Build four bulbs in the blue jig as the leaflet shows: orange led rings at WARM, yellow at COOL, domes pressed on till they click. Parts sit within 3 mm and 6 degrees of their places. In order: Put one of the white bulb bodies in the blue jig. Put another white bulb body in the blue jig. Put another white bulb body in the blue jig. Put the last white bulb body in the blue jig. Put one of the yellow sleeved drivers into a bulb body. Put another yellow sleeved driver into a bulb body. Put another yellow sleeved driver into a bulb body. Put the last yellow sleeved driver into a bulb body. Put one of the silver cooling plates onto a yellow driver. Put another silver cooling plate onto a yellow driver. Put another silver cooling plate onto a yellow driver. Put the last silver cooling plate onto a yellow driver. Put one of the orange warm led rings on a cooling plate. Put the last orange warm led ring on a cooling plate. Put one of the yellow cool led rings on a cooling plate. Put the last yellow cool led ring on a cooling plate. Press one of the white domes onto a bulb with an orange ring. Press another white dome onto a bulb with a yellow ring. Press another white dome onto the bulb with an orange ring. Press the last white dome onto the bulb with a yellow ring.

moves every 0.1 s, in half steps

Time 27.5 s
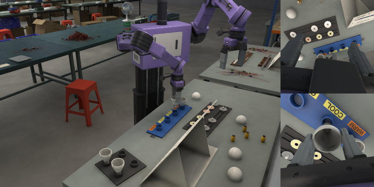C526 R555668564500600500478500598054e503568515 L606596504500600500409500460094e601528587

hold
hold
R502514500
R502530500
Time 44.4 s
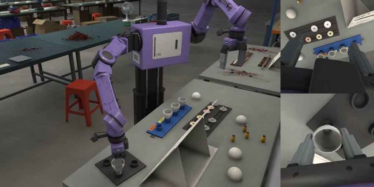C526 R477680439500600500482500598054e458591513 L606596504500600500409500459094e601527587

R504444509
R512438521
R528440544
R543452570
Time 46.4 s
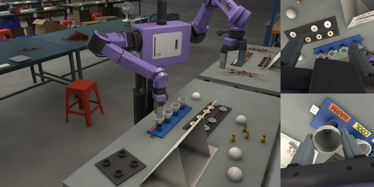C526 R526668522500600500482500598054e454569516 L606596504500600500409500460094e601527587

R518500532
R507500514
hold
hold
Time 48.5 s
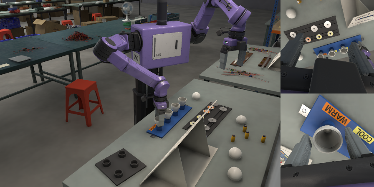C526 R527681524499600500482500598069e461575512 L606596504500600500409500459094e601528587

R500490500
R500476500
R496456499500496500500
R491438496500488500500e462472515
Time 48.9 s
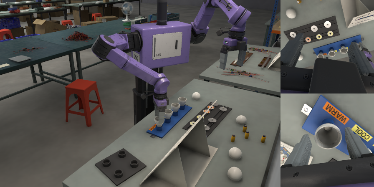C526 R527676524499600500480500598069e460573513 L606596504500600500409500460094e601528587

R470428486500480500500
R444428473500474500500
R418438459500472500500
R399450452500472500500e371518576
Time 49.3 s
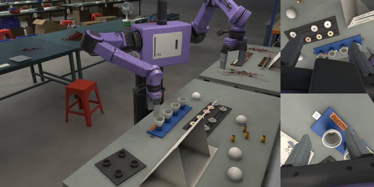C526 R516663519500600500465501594069e445569520 L606596504500600500409500460094e601527587

R388462447500476500506e370542591
R383470451500480502500e380564601
R381472454500484502500
R381470462
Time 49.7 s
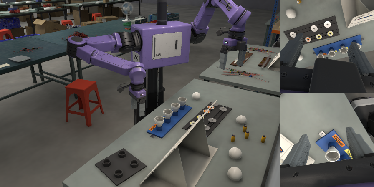C526 R495657510501600499454501589075e422579539 L606596504500600500409500460094e601528587

R380462468e433606621
R382454479501502504500
R384442487501506504500
R393428493501512504500
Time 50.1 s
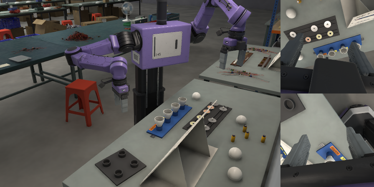C526 R474648506501600500455501589075e412598560 L606596504500600500409500459094e601527587

R405412496500518502500
R415400496500522502500
R425396496502528502500
R436394494502532502500
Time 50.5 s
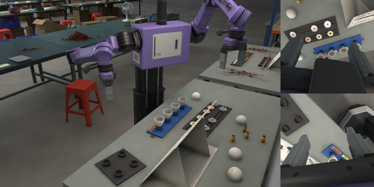C526 R460630506501600499469501595075e410600570 L606595504500600500409500459094e601527587

R451406492502530502500
R465428493502524502500
R478454496502516502500
hold
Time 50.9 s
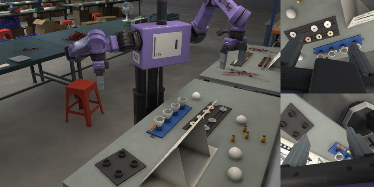C526 R454619505500600499482501598075e409595569 L606596504500600500409500459094e601527587

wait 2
R500500500
hold
L500502500500502500500
L503514496502508500500
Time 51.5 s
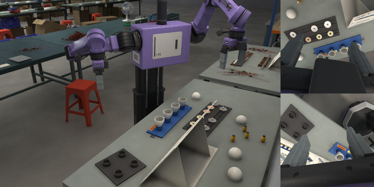C526 R453618505500600500483500598075e409594569 L606596504500600500408500460094e601527587

L505536493504522499500e520520483
L509564485504538499500e534534472
L514594480506556499500e548548463
L517618475506570501500e556564452
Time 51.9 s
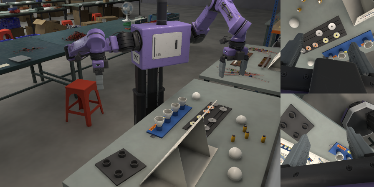C526 R453618505500600500483500598075e409594569 L607608501501600504401502485094e606533582

L520636473506582503500e565582450
L520652473503590505500e571600451
L521662476499594506500e572612457
L526668483497594506500e570618467
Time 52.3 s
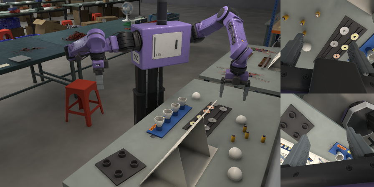C526 R453618505500600500483500598075e409594569 L611636496500600506408498540094e618550573

L529666489495590505500e565622478
L533658496493582505500e558620487
L534646503493572505500e549612499
L535628509491562502500e542598504
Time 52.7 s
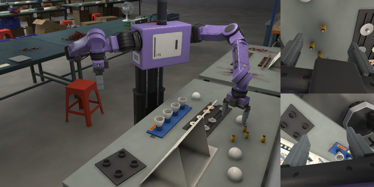C526 R453618505500600500483500598075e409594569 L617664496499600503439497579094e628572570

L530606512494550501500e531580508
L524578511494536499500e524560511
L515548507496522497500
L507522504
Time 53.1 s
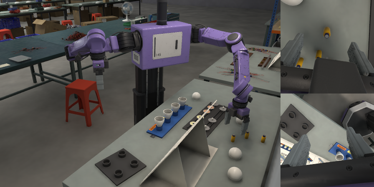C526 R453618505500600500483500598075e409594569 L621677497500600501458499591094e633584571

L502506500498504500500
hold
hold
hold
L504514503500500500460
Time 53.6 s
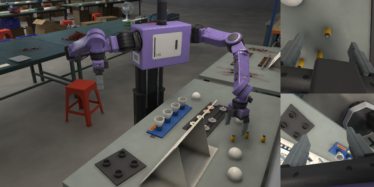C526 R453618505500600500483500598075e409594569 L621677497500600500458500591094e633584571

L504530503500500500460
L503544505500500500460
L502544502500500500470
L502538500
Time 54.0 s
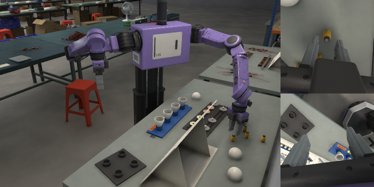C526 R453618505500600500483500598075e409594569 L621684498500600500458500591028e632588571

L502528500
L500516500
hold
hold
